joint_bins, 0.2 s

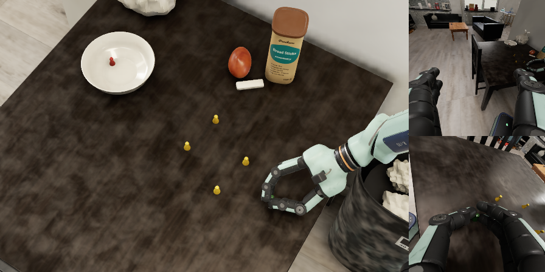R joints 41 -6 -52 142 50 63 -105, 253 -533 786, 78 3 -62, 29 -90 33, 0, tips 0 -12 177, 15 8 178, -15 12 179. L joints -27 -15 -14 122 28 45 9, 471 77 1107, 47 -77 -43, -82 -56 10, 152, tips 0 92 177, 15 -91 178, -15 -91 178. Torso joints 295. Camera 536 -55 2062, -12 -46 -88, -97 23 1

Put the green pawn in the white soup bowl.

129 111 143 120 118 114 167 0 128 128 128 128 128 128 128 128 128 128 128 128 128 128 128 128 255 128 128 128 128 128 128 128 128 128 128
